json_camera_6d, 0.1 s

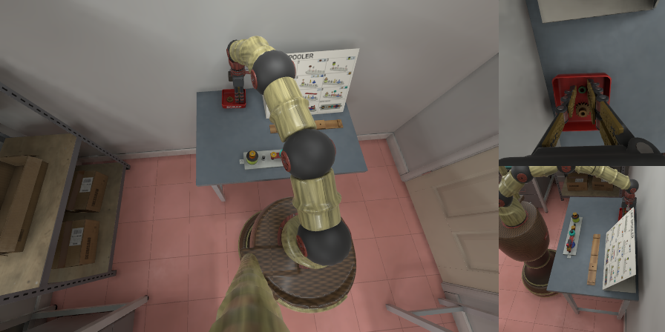R -54 -377 1080, -1 36 93, 4 93 -36, 23. Camera 903, 0 -36 -93
{"arm": {"position": [-0.054, -0.377, 1.080], "rotation": [0.999, -0.035, 0.020, 0.040, 0.933, -0.358], "gripper": 0.023}}

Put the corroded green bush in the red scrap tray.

{"arm": {"position": [-0.054, -0.378, 1.078], "rotation": [0.999, -0.035, 0.021, 0.040, 0.933, -0.358], "gripper": 0.029}}
